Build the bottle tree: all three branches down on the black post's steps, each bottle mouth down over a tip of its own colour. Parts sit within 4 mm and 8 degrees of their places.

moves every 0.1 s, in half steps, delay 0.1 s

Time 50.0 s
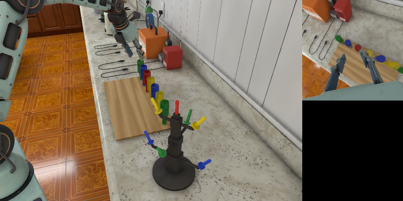C536 R481616505523588542586502449055e422531402

R517562564504490495500
R517552548502494496500
R514542531
R509526518
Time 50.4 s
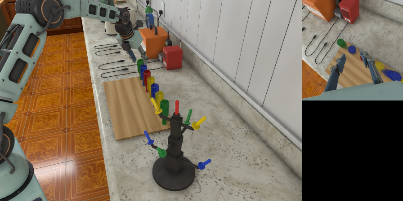C536 R484627515522587544589500454055e427540410

R504512507
hold
hold
R500500500
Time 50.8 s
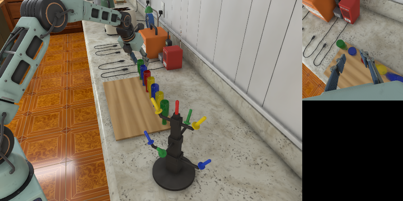C536 R485629517523587544589500454055e428543412

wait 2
R504516507
R507530516
R511544522
R512546523503500501500
